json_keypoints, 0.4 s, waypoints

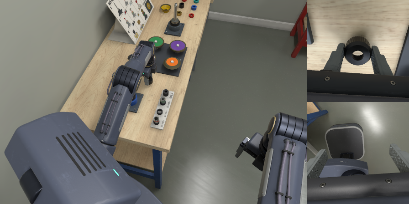R 401 -194 327, 0 0 -100, 0 -100 0, 110. L 589 473 34, 0 0 -100, 91 42 0, 45. Base. Camera 15 -172 1030, 40 42 -81, 71 -71 -3
{"right": {"points": [401.5, -194.0, 446.9, 401.4, -129.0, 326.9, 401.2, -259.0, 326.9]}, "left": {"points": [589.1, 473.2, 154.0, 618.6, 486.6, 34.0, 559.2, 459.2, 34.1]}, "base": [0.0, 0.0, 0.000]}

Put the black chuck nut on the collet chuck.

{"right": {"points": [401.0, -194.3, 446.9, 401.0, -129.2, 327.0, 400.8, -259.2, 326.9]}, "left": {"points": [572.5, 470.7, 236.3, 590.5, 491.4, 116.3, 555.1, 449.4, 116.4]}}
